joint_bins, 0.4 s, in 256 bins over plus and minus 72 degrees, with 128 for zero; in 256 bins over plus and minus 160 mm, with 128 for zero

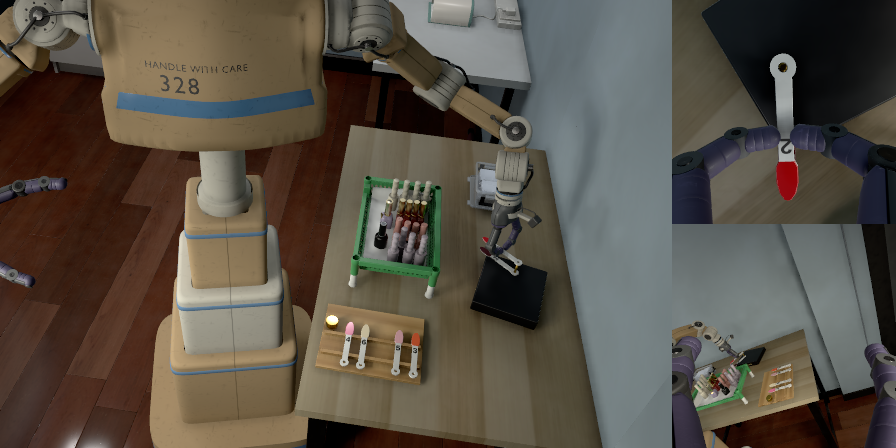R joints 34 49 -3 87 -78 38 154, 427 -246 478, 23 97 -7, 87 -24 -43, 126, tips 0 -74 146, 0 74 147. L joints -30 40 44 70 -63 -34 149, 136 652 64, 17 11 -98, 55 -83 1, 6, tips 0 13 130, 0 -10 131. Torso joints 633. Base. Camera 1113 33 1123, -71 15 -69, 14 99 7

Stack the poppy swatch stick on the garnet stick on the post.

128 128 128 128 128 128 128 255 128 128 128 128 128 128 129 128 126 126 130 129 126 0 128 128 128 128 128 128 128 128 128 128
